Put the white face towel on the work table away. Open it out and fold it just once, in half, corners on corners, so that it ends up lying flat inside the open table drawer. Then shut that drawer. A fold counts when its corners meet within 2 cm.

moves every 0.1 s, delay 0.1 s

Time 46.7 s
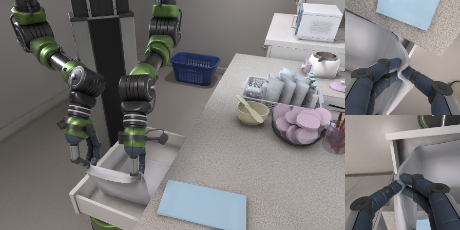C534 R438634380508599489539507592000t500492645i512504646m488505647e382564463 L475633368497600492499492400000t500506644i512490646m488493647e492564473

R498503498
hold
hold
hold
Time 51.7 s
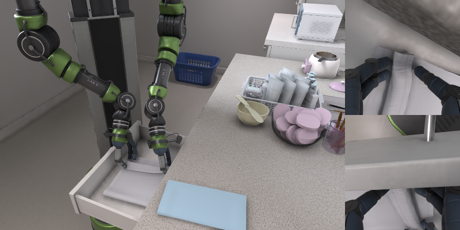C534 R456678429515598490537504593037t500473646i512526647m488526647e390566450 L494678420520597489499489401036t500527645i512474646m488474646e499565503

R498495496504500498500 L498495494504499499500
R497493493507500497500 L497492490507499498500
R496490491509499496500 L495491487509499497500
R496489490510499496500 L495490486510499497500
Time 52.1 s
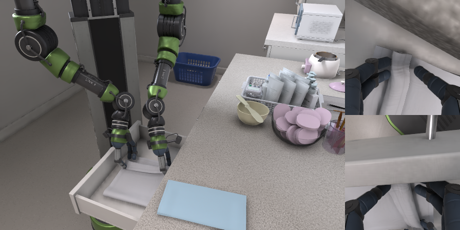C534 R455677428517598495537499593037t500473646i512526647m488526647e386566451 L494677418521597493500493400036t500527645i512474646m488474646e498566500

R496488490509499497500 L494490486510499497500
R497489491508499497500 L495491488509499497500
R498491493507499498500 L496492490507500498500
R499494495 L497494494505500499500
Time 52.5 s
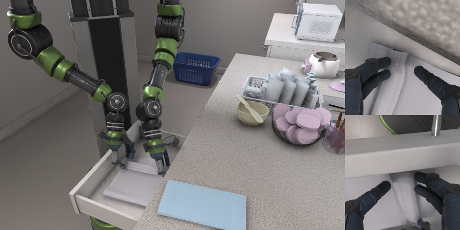C534 R454673425520598505536488593037t500473646i512526647m488526647e382565453 L492674414524597503501503400036t500527645i512474646m488474646e496566494

hold
hold
hold
L500500500
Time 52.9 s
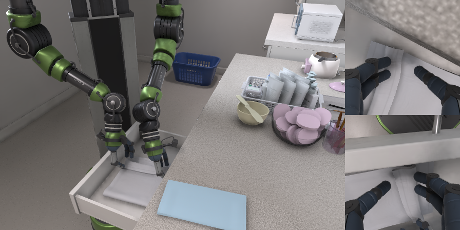C534 R454672424521598508535485592037t500473646i512526647m488526647e381565454 L492673413525597507501507400036t500527645i512474646m488474646e496566493

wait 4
R500500501
R500500502
hold
hold
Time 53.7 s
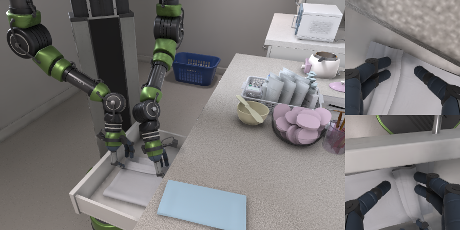C534 R454672424521598508535485592037t500473646i512526647m488526647e381565454 L492673413525597507501507400036t500527645i512474646m488474646e496566493

hold
R500506501 L500506501
R500513501 L500512501
R500516500 L500516501
R500515501 L500515501
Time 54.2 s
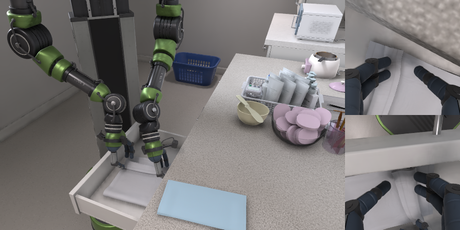C534 R454674424520598508535485592037t500473646i512526647m488526647e383565453 L492675413525597507501507400036t500527645i512474646m488474646e495566491

R501511505 L501510504
R502506510500500499500 L502505509
R504502515 L504502515
R505500519 L506500519
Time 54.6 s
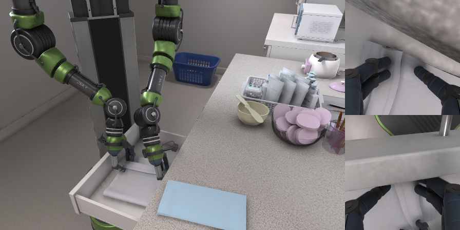C534 R455678425521598508535485592037t500473646i512526647m488526647e385565453 L492678413525597507501507400036t500527645i512474646m488474646e495566490

R507500522 L507500523
R508500525 L508500526
R509500529 L509500529
R509500532 L510500532
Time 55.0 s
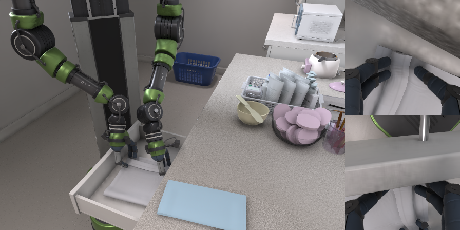C534 R457678432521597508535485592037t500473646i512526647m488526647e385566451 L494678420525597507501507400036t500527645i512474646m488474646e497566496

R511499536 L511499536
R511498538 L511498538
R511489536 L511489536
R509478531 L509478531
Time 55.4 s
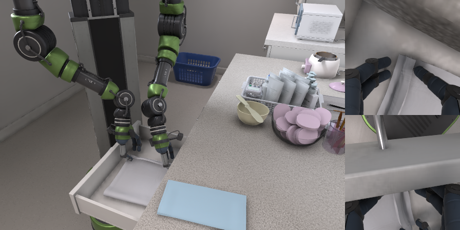C534 R460678442521597507535485592037t500473646i512526647m488526647e388566450 L497678430525597507501507400036t500527645i512474646m488474646e499565506

R505465520500500501500 L505465520
R501456509498500502500 L501456509499500502500
R496453495497500503500 L496452495497500505500
R491454485495500505500 L492453485495500507500
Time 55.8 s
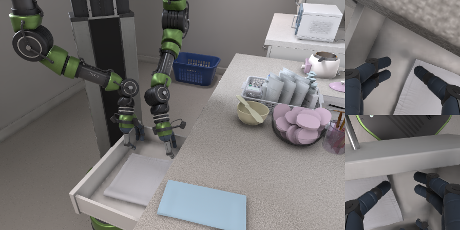C534 R462667449520598506536487593037t500473646i512526647m488526647e384565448 L499668438524597506501506400036t500527645i512474646m488474646e503562521

R488458478494501506500 L489456478494501509500
R487462475493501506500 L487460475494501509500
R487465475493501506500 L488464476494501509500
R488468476493501506500 L488467477494500508500
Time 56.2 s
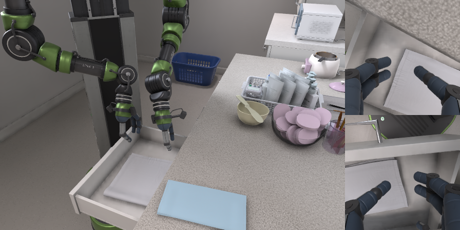C534 R458654443515599500537494593037t500473646i512526647m488526647e378564448 L496654431515599500500500400036t500527645i512474646m488474646e502560525

R488471478493501505500 L490470479495500508500
R489474480494500505500 L491473481495500507500
R493482486496500503500 L493481486
hold
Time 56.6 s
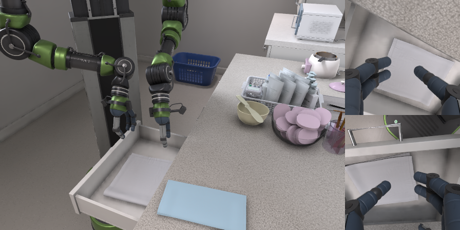C534 R455645436509599493537503593037t500473646i512526647m488526647e374564449 L493645424507600494500494400036t500527645i512474646m488474646e501560525

R498496497
hold
hold
hold
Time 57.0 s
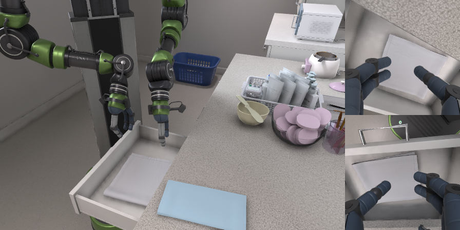C534 R454644434508599492537504593037t500473646i512526647m488526647e374564449 L492643423505600493500493400036t500527645i512474646m488474646e501560525

R487502492499500498500t500504500i500495500m500496500 L508493507501496501500
R474505483499500496500t500505500m500495500 L516487515501491502500
R458508472498500494500t500505500i500495500m500495500 L524480523502487503500
R449509465498500492500t500505500i500495500m500495500 L528477527503484504500
R443510462498500491500t500505500i500495500m500495500 L528476528503484503500
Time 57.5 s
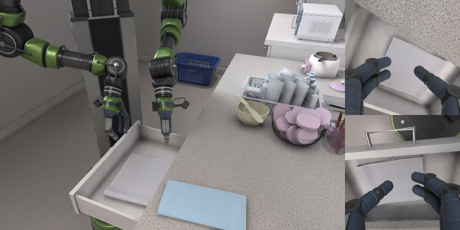C534 R447645428512599491537504593027t500478646i512521647m488522647e363561452 L497640427503600495509495401036t500527645i512474646m488474646e498558531

R442510461498500491500t500505500i500495500m500495500 L527477527504484503500
R446511465498500492500t500505500i500495500m500495500 L522481522503487502500
R453511469498500493500t500505500i500495500m500495500 L518485516502490501500
R459512473498500493500t500505500i500494500m500495500 L514489513502492501500
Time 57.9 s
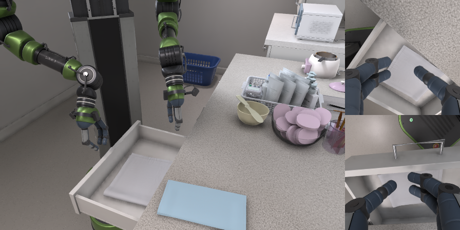C534 R430649416521597490538501593015t500484646i512515647m488516647e354555469 L504633435500600499526498403036t500527645i512474646m488474646e491555537

R466522476498500494500t500505500i500494500m500495500 L510493509
R473539480498500495500t500505500i500494500m500495500
R484551484t500505500i500494500m500495500
R495555488t500505500i500495500m500494500
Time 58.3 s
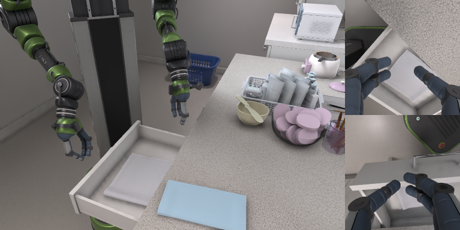C534 R420657409527596489538500593003t500490646i512509647m488510647e366555485 L507631438500600500531500405036t500527645i512474646m488474646e489555538

R508545490t500503500i500499500m500497500
R519529490t500508496i500493497m500493497
R526515489t500518490i500485493m500486493
R529506488t500526484i500478488m500479489 L500499500
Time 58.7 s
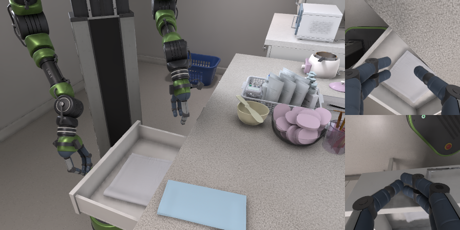C534 R422670406528595489537500593000t500495644i512504646m488505646e372560476 L507631438500600500531500405036t500527645i512474646m488474646e489555538

R533502486t500518490i500484492m500486493
R544499480t500510495i500490495m500493497
R552499477t500502499i500496499m500498500
R558499475t500497501i500501500m500503501
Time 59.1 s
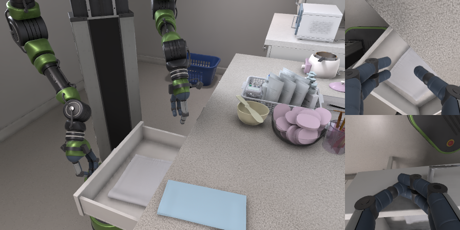C534 R430671402527595488538500593000t500498643i512502645m488502644e375562468 L507630438500600500531500405036t500527645i512474646m488474646e489555538

R561499474t500497501i500501500m500503502
R562498474i500501500
R562498474t500499500
R563498474
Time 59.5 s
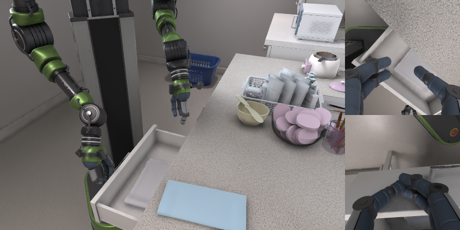C534 R447671396527596489538500593000t500495644i512503646m488503644e385565457 L507630438500600500531500405036t500527645i512474646m488474646e489555538

R563498474
R563498474
R560498475
R557498476
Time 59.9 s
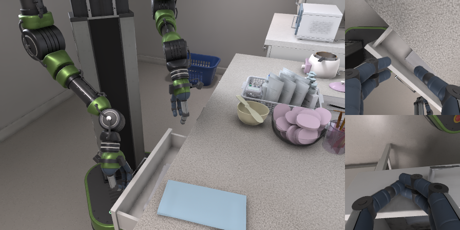C534 R464671389527596489538500593000t500495644i512503646m488502644e400566447 L507630438500600500531500405036t500527645i512474646m488474646e489555538

R550498479m500503502
R543498482
R532498486
R522498491
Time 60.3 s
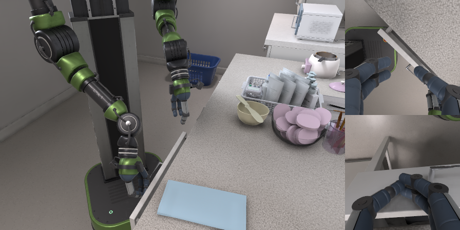C534 R476671384527596489538500593000t500495644i512503646m488503644e410564441 L507630438500600500531500405036t500527645i512474646m488474646e489555538

hold
hold
Rt500499500m500504502
hold
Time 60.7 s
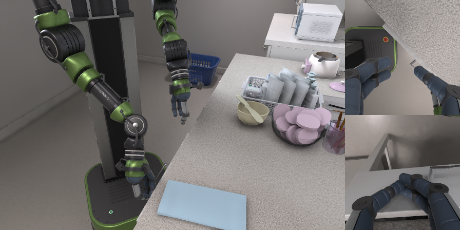C534 R480671382527596489538500593000t500495644i512503646m488502644e415563438 L507630438500600500531500405036t500527645i512474646m488474646e489555538

hold
Ri500499500
hold
L502501500
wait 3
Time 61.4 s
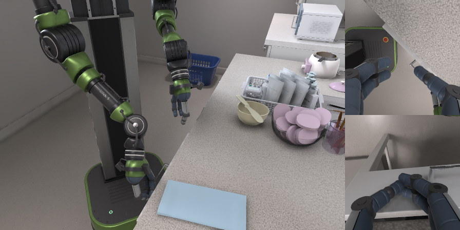C534 R481671382527596489538500593000t500494644i512503646m488502644e415563438 L508631438500600500531500405036t500527645i512474646m488474646e488555537

hold
R506498497
R509498496
R511498495
R513498494
R513498494
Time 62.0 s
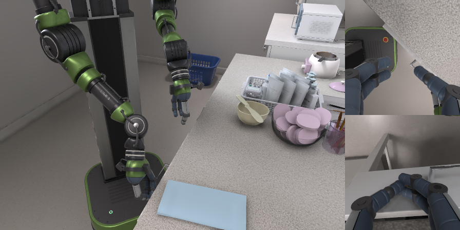C534 R481671382527596489538500593000t500494644i512503646m488502644e417562437 L508631438500600500531500405036t500527645i512474646m488474646e488555537

R513498494
R513498495
R513498495
R513498494
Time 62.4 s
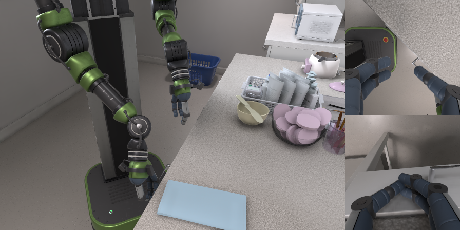C534 R484671381527596489538500593000t500494644i512503646m488503644e420561436 L508631438500600500531500405036t500527645i512474646m488474646e488555537

R513498494
R513498495
R513498495
R513498495
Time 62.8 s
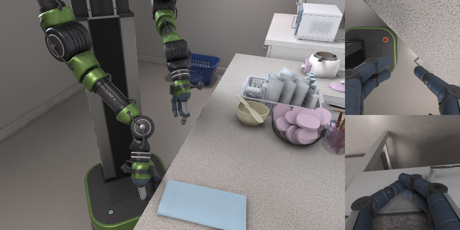C534 R486671380527596489538500593000t500494644i512503646m488503644e423560434 L508631438500600500531500405036t500527645i512474646m488474646e488555537

R515497493m500503502
R500500500500500500500
hold
hold
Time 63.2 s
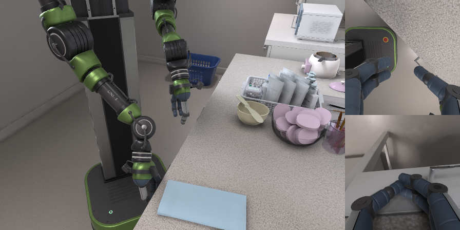C534 R486671380527596489538500593000t500494644i512503646m488502644e423560434 L507631438500600500531500405036t500527645i512474646m488474646e488555537

hold
R501500500
hold
hold
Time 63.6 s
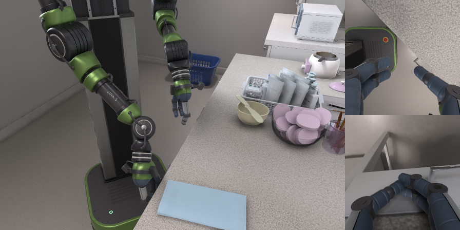C534 R486672380526596489538500593000t500494644i512503646m488503644e423560434 L508631438500600500531500405036t500527645i512474646m488474646e488555537

R493498503t500497501i500503500m500507502
R481496508t500487502i500513501m500516503
R470488512t500478502i500520501m500521502
R464477515t500479501i500522501m500521501
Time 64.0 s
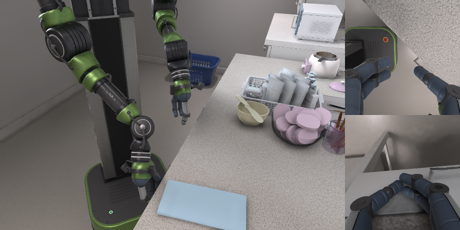C534 R483671381527596489538500593007t500487645i512509647m488512647e416562438 L508631438500600500531500405036t500527645i512474646m488474646e489555537

R466467514t500487500i500515500m500514500
R472461513m500507500
R479462510
R484466507
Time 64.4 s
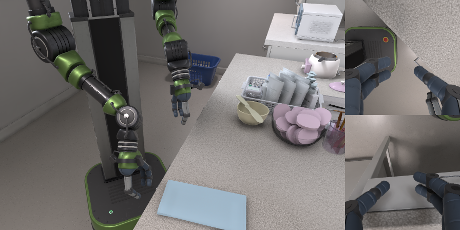C534 R473662385527596489538500593040t500470646i512527647m488529647e400566447 L508631438500600500531500405036t500527645i512474646m488474646e488555537

R489476505t500501500i500501500m500499500
R494486503
hold
hold
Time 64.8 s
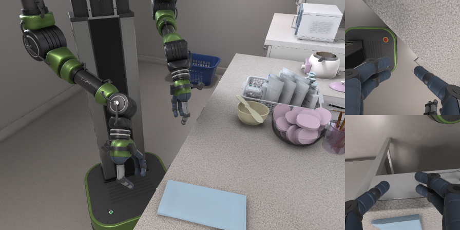C534 R470654386527596489538500593040t500471646i512528647m488528647e395566450 L508631438500600500531500405036t500527645i512474646m488474646e488555537

hold
hold
hold
hold
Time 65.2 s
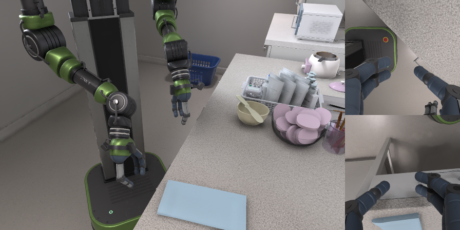C534 R470654386527596489538500593040t500471646i512528647m488528647e395566450 L508631438500600500531500405036t500527645i512474646m488474646e488555537

hold
hold
hold
hold
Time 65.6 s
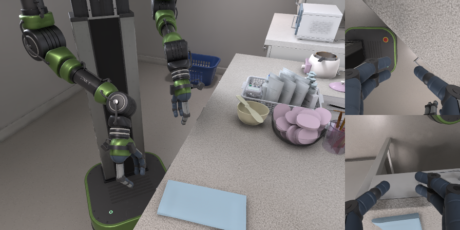C534 R470654386527596489538500593040t500471646i512528647m488528647e395566450 L508631438500600500531500405036t500527645i512474646m488474646e488555537

done
